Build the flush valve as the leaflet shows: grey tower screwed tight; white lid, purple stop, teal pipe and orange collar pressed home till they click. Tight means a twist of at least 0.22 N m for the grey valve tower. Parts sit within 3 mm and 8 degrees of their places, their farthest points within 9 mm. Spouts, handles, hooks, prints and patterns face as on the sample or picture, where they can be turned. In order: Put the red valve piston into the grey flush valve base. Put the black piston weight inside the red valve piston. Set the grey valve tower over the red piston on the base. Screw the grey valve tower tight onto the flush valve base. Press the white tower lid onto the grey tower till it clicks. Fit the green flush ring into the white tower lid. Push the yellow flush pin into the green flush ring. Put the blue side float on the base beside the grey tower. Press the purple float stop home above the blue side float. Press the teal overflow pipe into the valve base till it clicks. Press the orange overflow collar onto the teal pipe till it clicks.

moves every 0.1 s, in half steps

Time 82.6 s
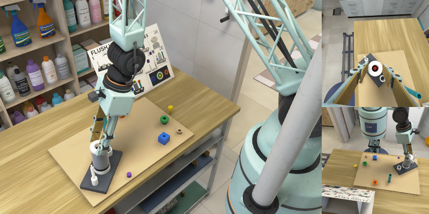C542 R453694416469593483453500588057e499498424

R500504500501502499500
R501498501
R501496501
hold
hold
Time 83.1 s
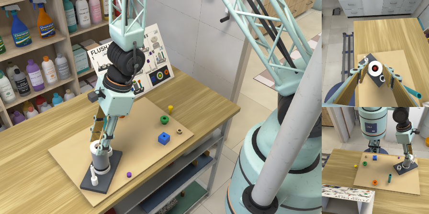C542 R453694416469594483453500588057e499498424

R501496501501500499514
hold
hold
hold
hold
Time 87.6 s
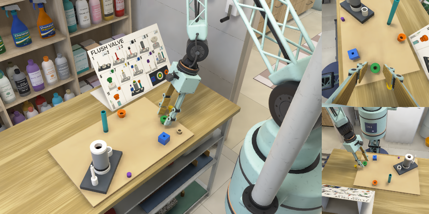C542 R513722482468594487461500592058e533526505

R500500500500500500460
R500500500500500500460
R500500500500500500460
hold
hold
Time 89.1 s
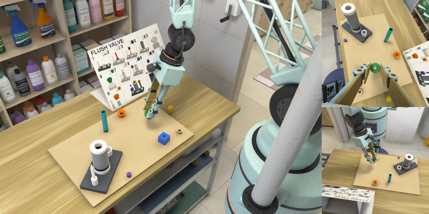C542 R494702469468594490468499595038e525506478

R437448439497506503500
R440450436497506503500
R438454431497506503500
R438458429499506504500
R438466429499506501500
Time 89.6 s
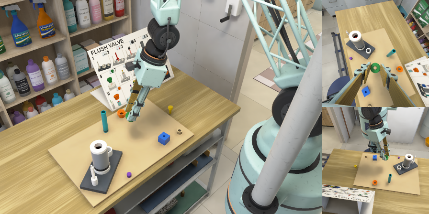C542 R478689451467594492474499597038e519493451

R440470424499506501500
R440474422497508503500
R442476419497508503500
R448480416497508503500
R452482414497508503500
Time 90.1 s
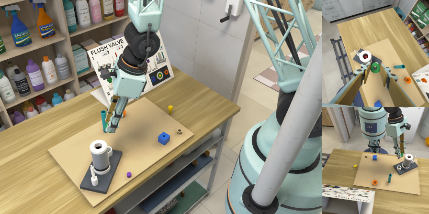C542 R462683429467594495482499598038e514488426

R452484420499506504500
R455490431497504503500
R468506455497502503500
R483520480
R494520494497500503500
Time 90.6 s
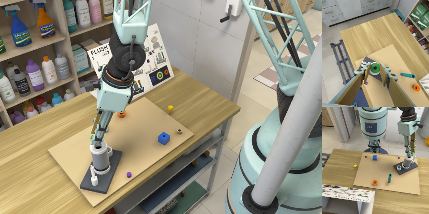C542 R453682415466594496486499599038e510488413

hold
hold
hold
hold
R501506501
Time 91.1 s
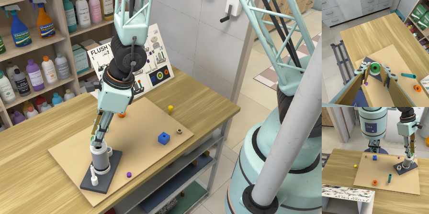C542 R453684415465594495486500599038e508489414

R504510501
R503512503
R501512501
R500516500
R500520500
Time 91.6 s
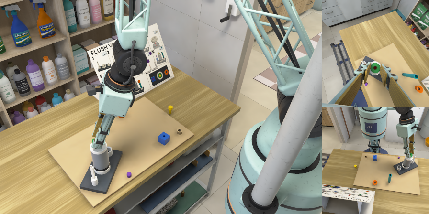C542 R454687416465594495486500599038e505492415

R500522500
R500518500
R500510500
hold
R500502500
hold
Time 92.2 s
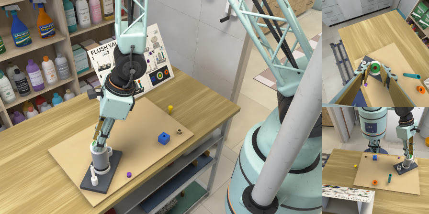C542 R454690416465594495486500599038e501495416

R500502500501500499514
hold
hold
hold
R501496501
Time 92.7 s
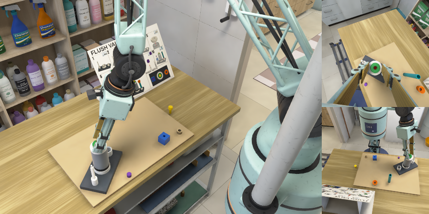C542 R454691416466594495486500599052e501495415

R504484501
R511472508
R520472537500504500500
R526486568500506500500
R532506587499506499500
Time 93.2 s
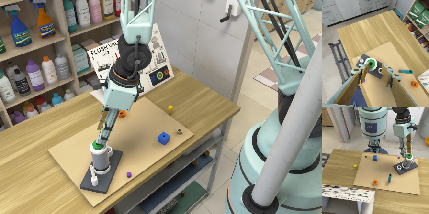C542 R458686424465594496488499599052e508490420

R535522593500508500500
R538528596500508500500
R544528596501508499500
R551526594503508500500
R555526590504508499500
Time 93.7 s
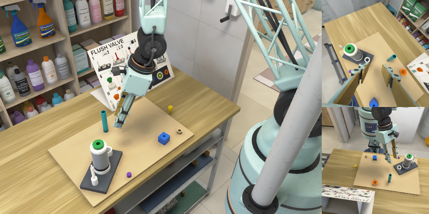C542 R470692449465594497494501600052e511496445

R556528588504508499500
R559528586503508497500
R563526584503508497500
R563526584504508499500
R565526583504508499500
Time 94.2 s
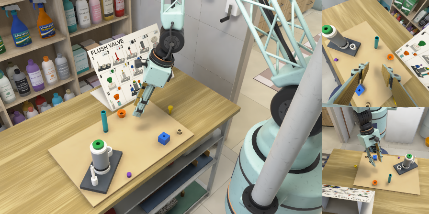C542 R485699470465594499500501600052e520503469

R566528581503508497500
R570526580503508497500
R574526576501508499500
R576528571501508499500
R580528564503510497500
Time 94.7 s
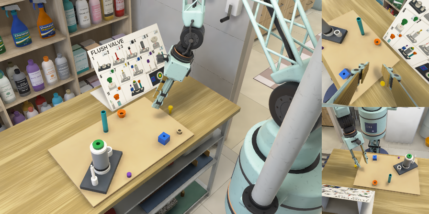C542 R506707493464593501507502600052e536510492

R581528549503508497500
R578526534504508499500
R553528521
R524526510503504497500
R506518503
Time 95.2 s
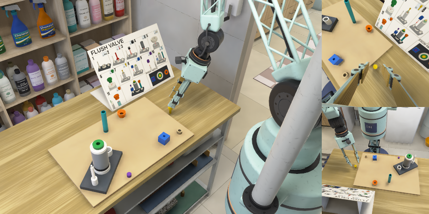C542 R523715501464593504512501599052e549519507

R500506500
R499500499
hold
hold
hold
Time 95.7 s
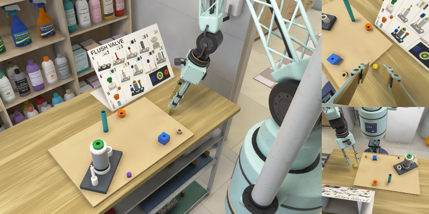C542 R523716501465594505513500599052e547519507

R494516500500500500494
R490530502
R487532502
R492524500
R497512500
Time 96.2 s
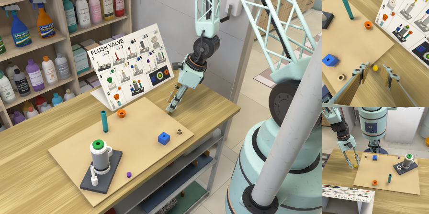C542 R520722501465594505513500599046e543526511

hold
R500500500
hold
hold
hold
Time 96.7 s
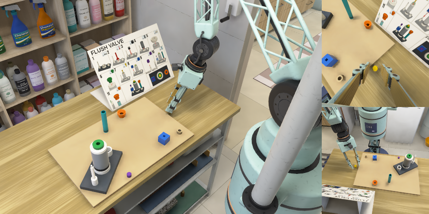C542 R520723501465594505513500599046e543526511

R500498500500500500460
R500500500500500500460
R501500499500500500460
R500500500
R500500500500500500466
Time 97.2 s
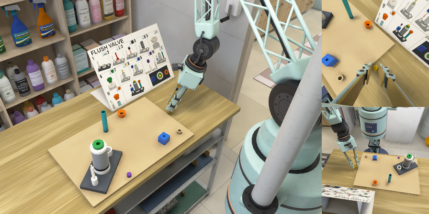C542 R520723501465594505513500599021e543526511

hold
hold
hold
hold
hold
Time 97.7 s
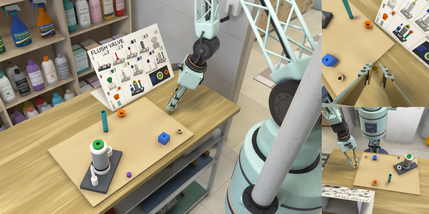C542 R520723501465594505513500599020e543526511

R499490501
R497474503
R486456495499498499500
R460440481499496499500
R437440464499494499500
